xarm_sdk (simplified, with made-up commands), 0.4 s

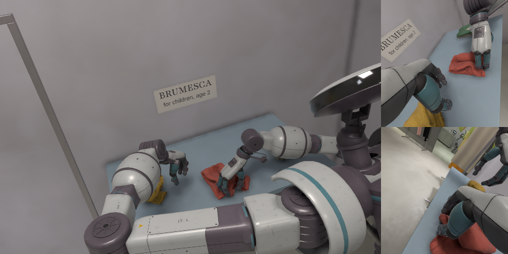R 597 117 32, 0 0 -100, 11 99 0, 35, tips 21 30 153, 30 85 155, 6 86 155. L 695 325 141, -1 0 -100, -65 76 1, 46, tips 22 -25 153, 30 -91 155, 6 -92 154. Base. Camera -309 608 1030, 80 -29 -53, -42 -90 -13
right.set_servo_cartesian([596.8, 116.9, 31.9, -179.8, 0.2, 173.7])
right.set_gripper_position(248)
right.move_thumb(21.2, 30.4, 153.3)
right.move_index(29.8, 85.3, 155.0)
right.move_middle(5.9, 85.8, 154.9)
left.set_servo_cartesian([695.0, 325.0, 141.3, 179.6, -0.1, -139.2])
left.set_gripper_position(330)
left.move_thumb(21.8, -24.8, 153.3)
left.move_index(30.1, -91.2, 154.6)
left.move_middle(5.7, -91.6, 154.3)
base.move(0.0, 0.0, 0.0)

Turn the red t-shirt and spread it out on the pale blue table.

right.set_servo_cartesian([596.8, 117.0, 31.7, -179.7, 0.2, 173.7])
right.set_gripper_position(136)
right.move_thumb(21.3, 37.3, 153.3)
right.move_index(29.8, 74.6, 155.0)
right.move_middle(5.9, 76.3, 154.9)
left.set_servo_cartesian([695.0, 325.0, 141.3, 179.5, -0.1, -139.1])
left.set_gripper_position(331)
left.move_thumb(21.6, -24.5, 153.2)
left.move_index(30.1, -91.3, 154.6)
left.move_middle(5.6, -92.4, 154.2)
base.move(0.0, 0.1, 0.0)
